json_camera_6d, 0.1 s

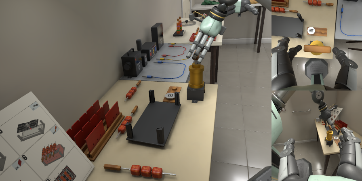R 482 -366 1021, -43 60 -68, -89 -13 44, 126, tips 0 -75 145, 23 74 147, 0 74 147, -23 74 147. L 255 -163 902, -32 75 57, 35 -47 81, 89, tips 0 56 145, 23 -81 144, 0 -51 147, -23 -81 144. Base. Camera 515, -12 -88 -46
{"right": {"position": [0.482, -0.366, 1.021], "rotation": [-0.174, -0.791, -0.586, -0.885, -0.135, 0.445], "gripper": 0.126, "thumb": [0.000, -0.075, 0.145], "index": [0.023, 0.074, 0.147], "middle": [0.000, 0.074, 0.147], "ring": [-0.023, 0.074, 0.147]}, "left": {"position": [0.255, -0.163, 0.902], "rotation": [-0.880, -0.462, 0.112, 0.349, -0.467, 0.813], "gripper": 0.089, "thumb": [0.000, 0.056, 0.145], "index": [0.023, -0.081, 0.144], "middle": [0.000, -0.051, 0.147], "ring": [-0.023, -0.081, 0.144]}, "base": [0.000, 0.000, 0.000]}

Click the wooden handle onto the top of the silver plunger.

{"right": {"position": [0.482, -0.366, 1.022], "rotation": [-0.173, -0.791, -0.587, -0.885, -0.136, 0.444], "gripper": 0.126, "thumb": [0.000, -0.075, 0.145], "index": [0.023, 0.074, 0.147], "middle": [0.000, 0.074, 0.147], "ring": [-0.023, 0.074, 0.147]}, "left": {"position": [0.254, -0.184, 0.891], "rotation": [-0.880, -0.462, 0.113, 0.349, -0.467, 0.813], "gripper": 0.112, "thumb": [0.000, 0.067, 0.145], "index": [0.023, -0.100, 0.132], "middle": [0.000, -0.063, 0.147], "ring": [-0.023, -0.098, 0.133]}, "base": [0.000, 0.000, 0.000]}
